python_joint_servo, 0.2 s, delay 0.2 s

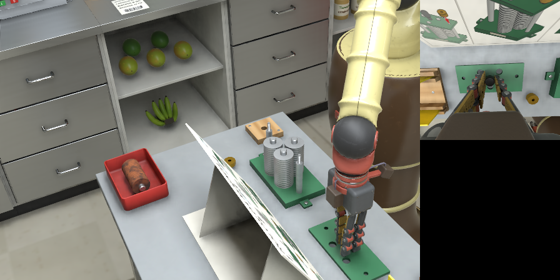R joints -42 36 27 70 0 45 45, 546 459 37, 1 1 -100, -5 -100 -1, 23. Torso joints 260. Base. Camera 1118 1111 968, -32 -73 -60, -89 45 -9
arm.servo_j([-0.727, 0.636, 0.474, 1.221, 0.002, 0.793, 0.780])
arm.gripper.move(0.023)
torso.move(0.260)
base.move(0.000, 0.000, 0.000)

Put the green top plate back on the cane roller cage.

arm.servo_j([-0.727, 0.570, 0.448, 1.243, 0.001, 0.861, 0.781])
arm.gripper.move(0.010)
